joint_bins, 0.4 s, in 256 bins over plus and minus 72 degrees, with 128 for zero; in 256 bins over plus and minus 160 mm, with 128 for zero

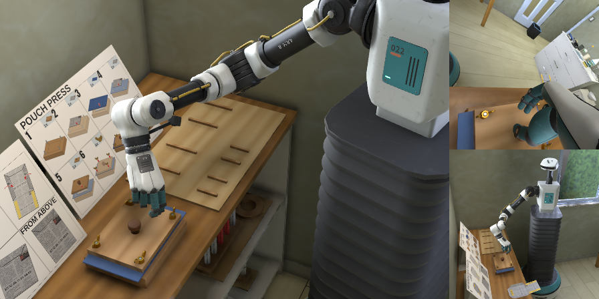R joints 10 46 91 77 -80 -67, 431 -403 916, 8 -5 -100, 41 91 -1, 26, tips 15 26 125, 24 67 125, 6 67 125, -10 40 66, -21 39 59. Torso joints 442. Base. Camera 1147 476 2001, -57 -52 -63, -66 75 -1

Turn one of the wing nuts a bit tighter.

127 128 125 136 110 106 70 128 128 128 128 128 128 128 128 128 128 128 128 128 128 128 128 128 128 128
